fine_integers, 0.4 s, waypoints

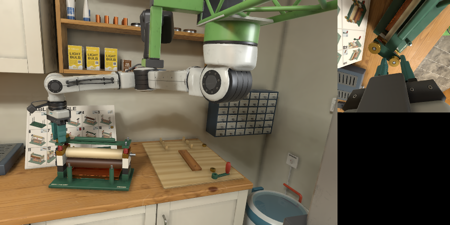R 687 520 1094, 0 0 -100, -79 -62 0, 34. Base. Camera -210 300 1423, 94 -25 -23, -24 -97 6
68654,52016,109391,-28250,13724,9,3375,0,0,0

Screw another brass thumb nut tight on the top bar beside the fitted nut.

68655,51986,109315,-31378,1166,24,3139,4,-4,-4
